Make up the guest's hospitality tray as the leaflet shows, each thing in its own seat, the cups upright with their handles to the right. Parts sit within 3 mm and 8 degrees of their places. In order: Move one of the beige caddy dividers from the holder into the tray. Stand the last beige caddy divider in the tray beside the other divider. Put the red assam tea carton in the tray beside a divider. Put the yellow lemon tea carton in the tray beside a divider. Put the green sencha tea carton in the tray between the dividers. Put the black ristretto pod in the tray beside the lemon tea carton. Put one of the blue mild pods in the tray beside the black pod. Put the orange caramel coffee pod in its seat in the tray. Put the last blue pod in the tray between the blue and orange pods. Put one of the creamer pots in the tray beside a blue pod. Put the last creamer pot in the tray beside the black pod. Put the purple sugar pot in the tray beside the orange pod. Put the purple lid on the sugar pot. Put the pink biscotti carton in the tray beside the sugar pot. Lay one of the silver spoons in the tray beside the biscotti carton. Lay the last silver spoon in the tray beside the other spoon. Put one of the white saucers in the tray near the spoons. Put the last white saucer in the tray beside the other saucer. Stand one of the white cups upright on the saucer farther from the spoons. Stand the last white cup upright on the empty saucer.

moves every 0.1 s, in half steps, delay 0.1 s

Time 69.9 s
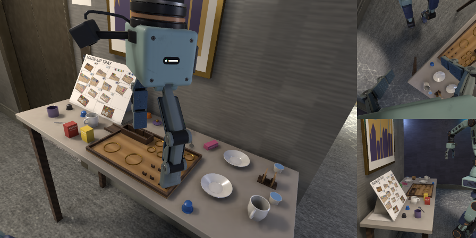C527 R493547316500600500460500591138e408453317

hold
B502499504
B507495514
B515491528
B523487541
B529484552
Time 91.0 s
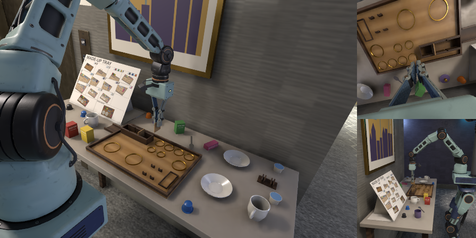C527 R485600438501600499415501553003e435480385

R406502539
R418510534
R434518528
R460526518
R480526510
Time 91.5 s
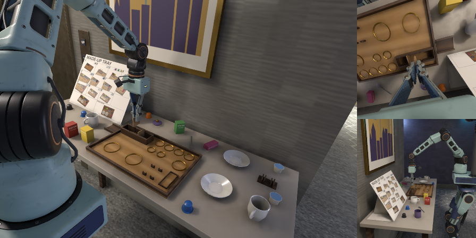C527 R462602448501600499415501553003e423483386

R491516502500502500500
hold
hold
hold
R501508501496498504500
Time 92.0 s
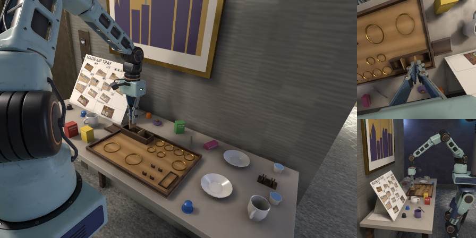C527 R459606449501600499416501554003e422485387

R503514503490498509500
R503514503
R501510501
R500504500
R501502501
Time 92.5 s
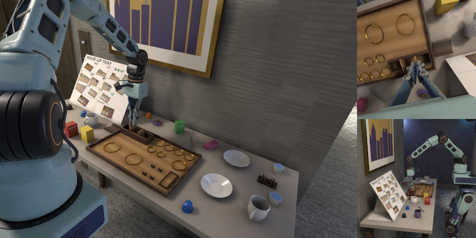C527 R459608449496600494415500553003e425489391

R501504501501500499500
R499508499506500497500
hold
hold
hold
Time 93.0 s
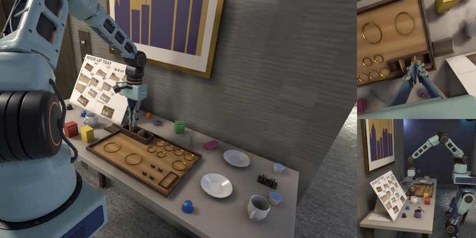C527 R459609449498600497415500553003e424488390

R500514497504498496500
R499526496507498496500
R499528499
R500526500501500499500
R500516500
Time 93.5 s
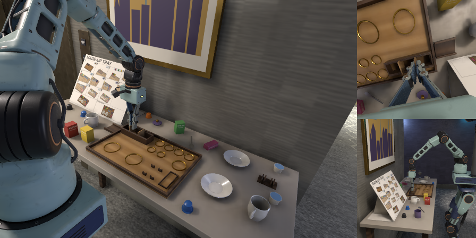C527 R459614449499600500415499552003e423488390

R500506500500500500510
R500500500500500500508
hold
hold
hold
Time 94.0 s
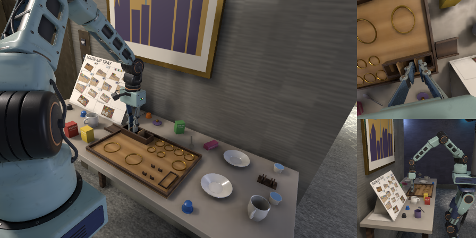C527 R459616449500600500415500552014e423489391

hold
R500482500
R500462500500500500540e492484485
R497450500e490478480
R490446498e490474477
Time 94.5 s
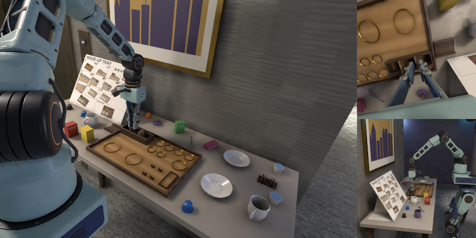C527 R459610449500600501415500552020e422487389

R462452494500502500500e479474471
R431464490e463476466
R407480487497502500500e453484467
R399494487e449492471
R396502487500502500500e449494471
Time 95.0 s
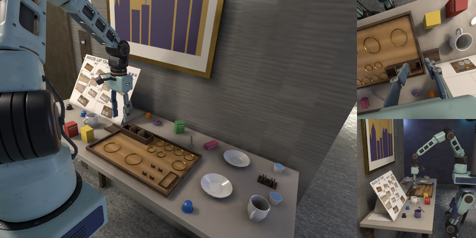C527 R443601447500600500416500554054e415481381

R395500485500504500500e450496469
R397500485e455500471
R396500487e456502472
R396500487500502500500e456504472
R399500487e457506474
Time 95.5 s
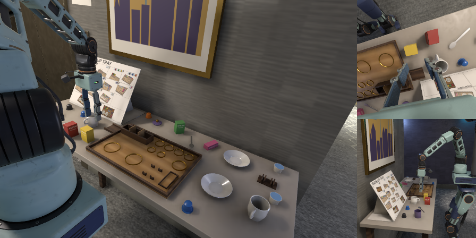C527 R414601443501600500417501555054e401480373

R409504486500502503500e463508477
R425506489500502503500
R449514495
R473520497
R489514499
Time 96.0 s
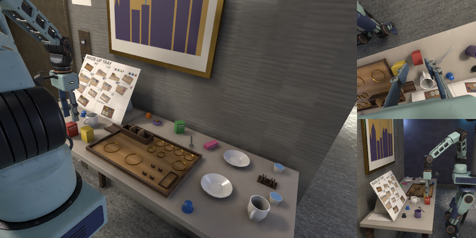C527 R394603441500600500418500557054e391483367

R497504500
hold
hold
R499514499500502500500
R499530499
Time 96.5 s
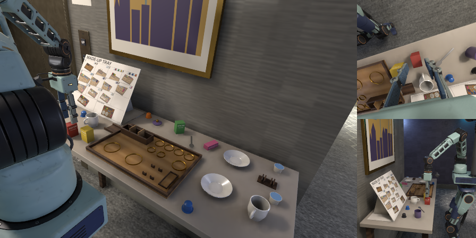C527 R393604441500600500418500557054e391484368

R499536499
R500534500
R500526500
R500518500
R500510500
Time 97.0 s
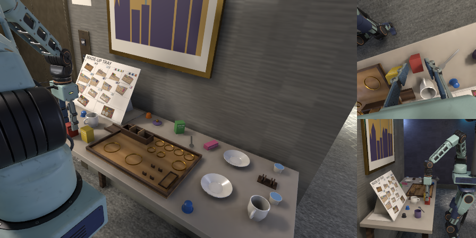C527 R393613440500600500418500557054e390488371

hold
hold
R500500500500500500476
hold
hold
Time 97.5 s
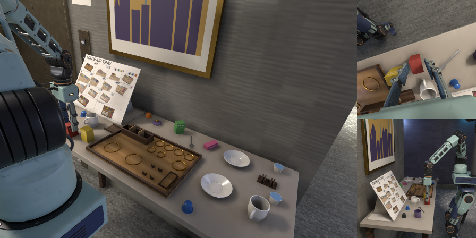C527 R393614440500600500418500557048e389488371

hold
hold
hold
R500498500500500500496
hold
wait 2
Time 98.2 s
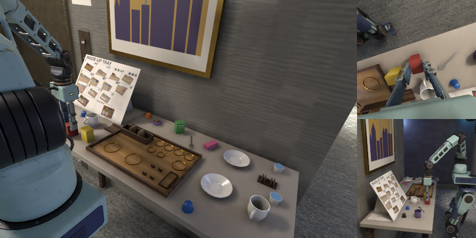C527 R393614440500600500418500557033e389488371

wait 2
R500482500
R500464500
R501454499500494500500
R503454500500484500500
R510454502500476500500
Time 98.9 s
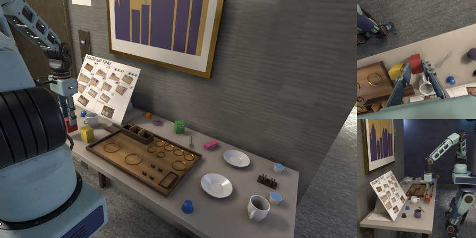C527 R393606440500600500416500554033e391485369

R521454505500468500500
R532460506499464499500e524480497
R541470509499462499500e527484503
R549484512500464500500e532486511
R555494513499464501500e533490516
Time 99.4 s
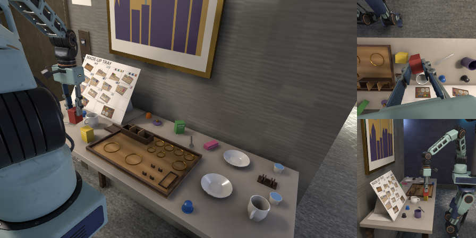C527 R401596442500600500403500525033e398478367

R555500510500464500500
R555500513500462500500
R555500513500462500500
R556500511500464500500
R553500511500464500500
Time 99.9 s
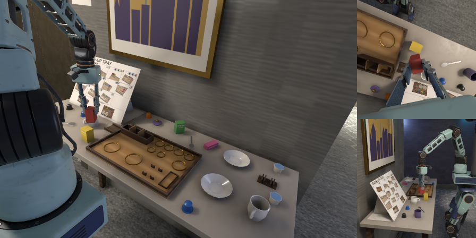C527 R416595445499600500400499490033e407476372

R555500513500462500500
R555500513500462500500
R556500511500464500500
R555500510501464499500
R553500511501464499500
